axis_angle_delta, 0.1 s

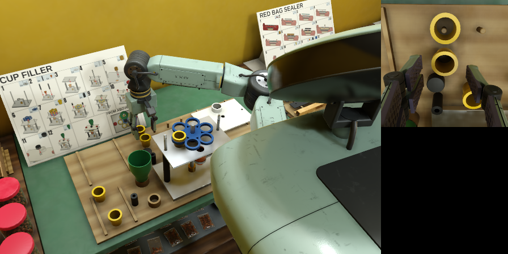R 748 149 84, 0 0 -100, 13 -99 0, 54. Base. Camera -91 338 864, 68 -29 -67, -38 -93 2

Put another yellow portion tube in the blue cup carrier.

position: 0.0 0.0 -1.4
